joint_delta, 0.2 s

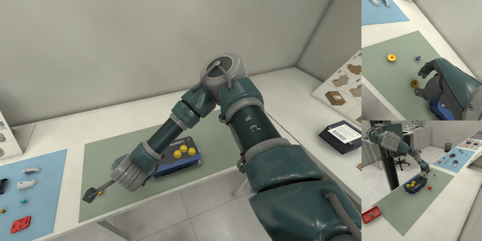R joints 96 15 -124 120 -143 67 -70, 432 68 47, 0 -1 -100, 96 27 0, 33, tips 15 23 125, 23 71 126, 6 71 126, -10 40 66, -21 39 59. Torso joints 688. Base. Head -20 46. Camera 129 -30 608, 65 -24 -72, -34 -94 0

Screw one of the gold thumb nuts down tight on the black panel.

R491512483494463458475501t500500500i500500500m500500500r500500501l500500500 B500500500
